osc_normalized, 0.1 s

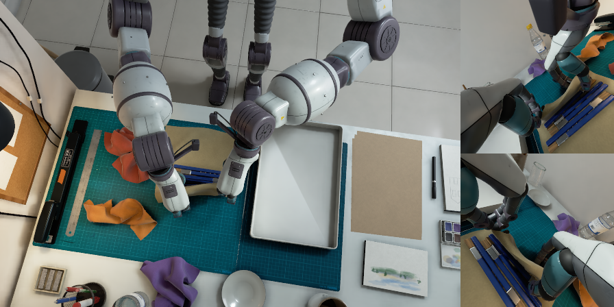R 757 -88 30, -24 -9 -97, 91 32 -26, 36, tips 22 30 153, 30 86 155, 6 87 155. L 727 59 69, 0 1 -100, -99 14 1, 0, tips 19 -55 151, 30 -68 154, 6 -66 153. Base. Camera 924 78 1038, -29 -3 -96, -14 99 1

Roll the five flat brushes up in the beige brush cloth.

[-0.005, -0.004, 0.000, 0.000, 0.012, 0.000, 0.43, 0.000, 0.000, 0.000, 0.000, -0.014, 0.000, 0.000, 0.000, 0.000, 0.000, 0.000, 0.000, 0.000, 0.000, 0.000, 1.00, 0.000, 0.000, 0.000, 0.000, 0.000, 0.000, 0.000, 0.000, 0.000, 0.000, 0.000, 0.000]
